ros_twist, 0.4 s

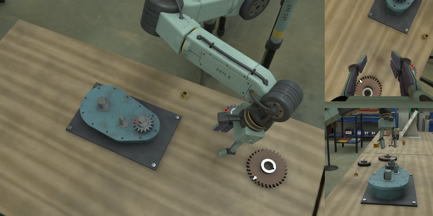R 688 82 122, 14 -35 -92, -93 -37 0, 63. Camera 1023 90 939, -40 -22 -89, -39 92 -6

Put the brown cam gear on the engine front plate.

twist: {linear: {x: -0.016, y: 0.221, z: -0.063}, angular: {x: -0.05, y: -0.03, z: 0.41}}
gripper: {position: 0.063}
